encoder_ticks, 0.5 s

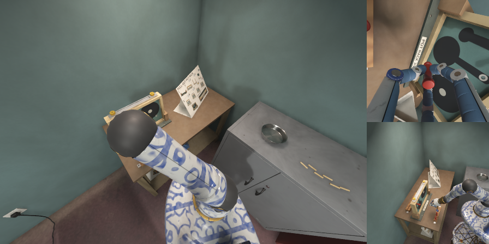R joints -65 38 -30 129 -6 -24 35, 490 287 156, 63 28 -73, 70 21 68, 7, tips 0 -12 145, 10 6 146, -10 5 146. Torso joints 575. Base. Camera 14 134 833, 61 -14 -78, -22 -97 0
1306,2476,1703,3515,1984,1777,2442,7,0,-12,145,10,6,146,-10,5,146,575,0,0,2048

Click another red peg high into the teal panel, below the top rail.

1224,2668,1634,3505,2212,1322,2384,21,0,10,131,-19,-11,121,21,-11,122,575,0,0,2048
